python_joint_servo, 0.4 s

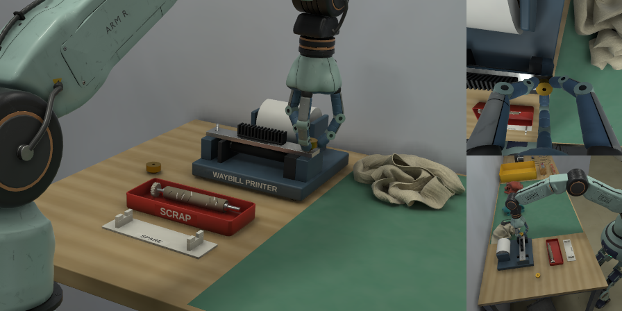R joints 28 44 60 5 68 103, 544 -297 96, -2 0 -100, -67 -74 1, 21, tips 0 -18 146, 16 9 146, -16 10 147. Torso joints 209. Base. Camera -737 -372 519, 93 15 -34, 17 -98 4
arm.servo_j([0.490, 0.770, 1.042, 0.082, 1.188, 1.797])
arm.gripper.move(0.021)
arm.move_thumb(0.000, -0.018, 0.146)
arm.move_index(0.016, 0.009, 0.146)
arm.move_middle(-0.016, 0.010, 0.147)
torso.move(0.209)
base.move(0.000, 0.000, 0.000)

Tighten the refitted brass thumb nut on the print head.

arm.servo_j([0.491, 0.766, 1.051, 0.082, 1.182, 2.698])
arm.gripper.move(0.006)
arm.move_thumb(0.000, -0.006, 0.142)
arm.move_index(0.001, 0.005, 0.139)
arm.move_middle(-0.002, -0.001, 0.139)
